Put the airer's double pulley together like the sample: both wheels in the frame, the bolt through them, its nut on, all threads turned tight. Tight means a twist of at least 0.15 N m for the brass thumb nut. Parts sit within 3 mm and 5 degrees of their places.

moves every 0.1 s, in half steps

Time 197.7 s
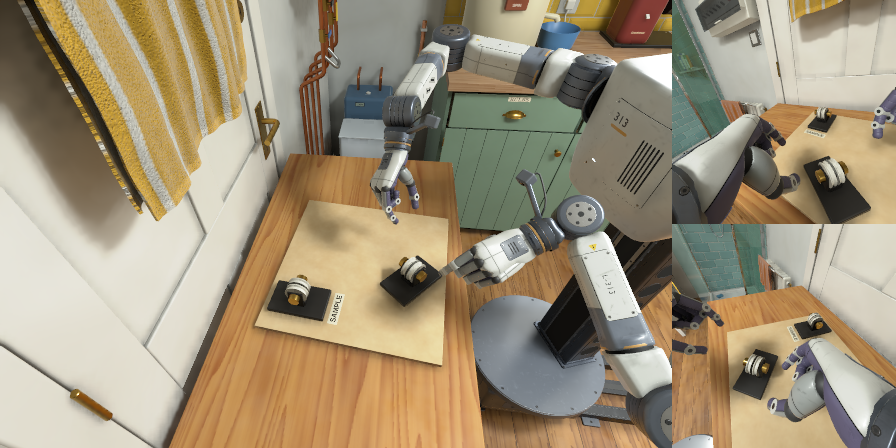C545 R534643400539585465422510438032t515515625i515579625m506544574r490540566l479539560e575592506 L553642360447581523574531560031t515485624i515421625m507456574r490460566l479461560e619648292

R506462521498498501500 L500462487505500494500
R502478506 L499478496
hold
L500498500
hold
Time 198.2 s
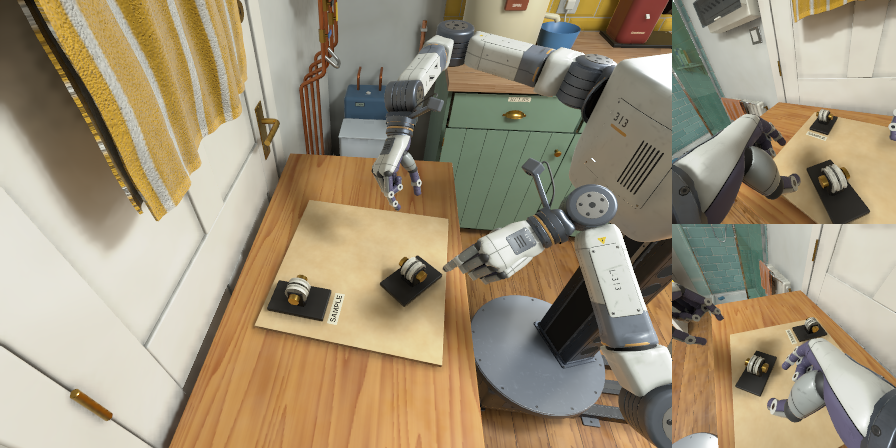C545 R535636404538586465423508437032t515514625i515579625m506544574r490540566l479539560e577591509 L554635358450583526575526561031t515485624i515421625m507456574r490460566l479461560e616646292

hold
hold
hold
hold
hold
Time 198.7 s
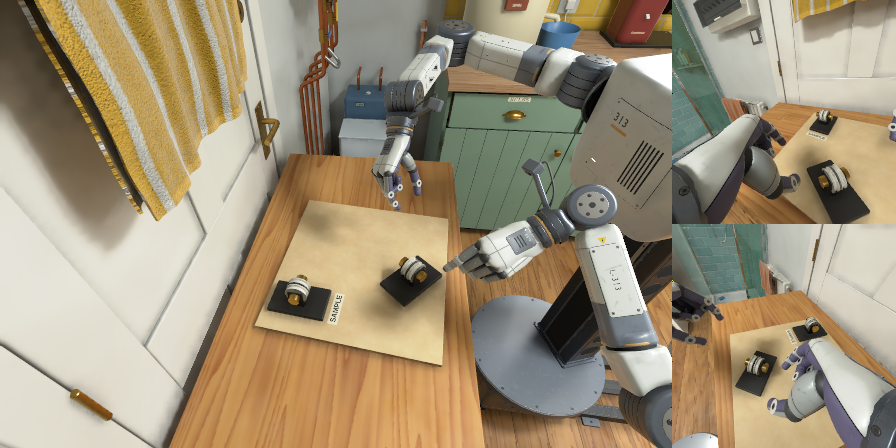C545 R535636404538586465423508437032t515514625i515579625m506544574r490540566l479539560e577591509 L554635358450583526575526561031t515485624i515421625m507456574r490460566l479461560e616646292

hold
hold
hold
hold
hold
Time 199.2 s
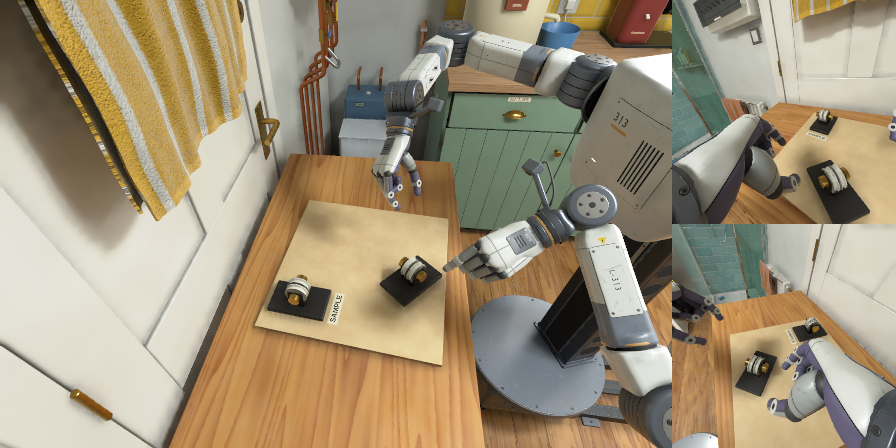C545 R535636404538585465423508437032t515514625i515579625m506544574r490540566l479539560e577591509 L554635358450583526575526561031t515485624i515421625m507456574r490460566l479461560e616646292

done
